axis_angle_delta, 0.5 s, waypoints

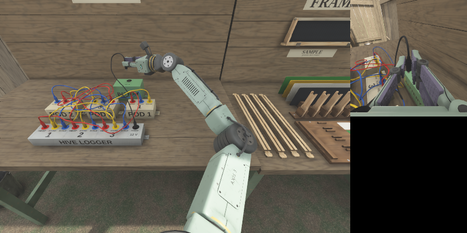R 940 219 237, 48 86 -17, 87 -49 -1, 11. Base. Head 0 40. Camera 241 0 503, 76 0 -64, 0 -100 0

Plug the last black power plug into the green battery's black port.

position: 8.8 2.8 -6.5; rotation: -0.58 -0.58 -0.58 0.9; gripper: 0.0
